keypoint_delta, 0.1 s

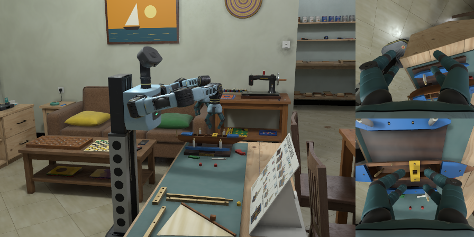R 207 538 2090, 0 100 0, 97 0 -24, 35, tips 19 -26 131, 19 26 131, -19 26 131, -19 -26 131. L 163 527 2370, 0 100 -1, 85 0 -52, 73, tips 19 44 131, 19 -45 131, -19 -44 131, -19 44 131. Base. Camera 687, 0 23 97, 100 2 0

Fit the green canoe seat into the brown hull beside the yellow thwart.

R501498500495501501503501499t500501500i500500500m500500500r500500500 L500500499496500504504500499t500501500i500500500m500500500r500500500 B500500500
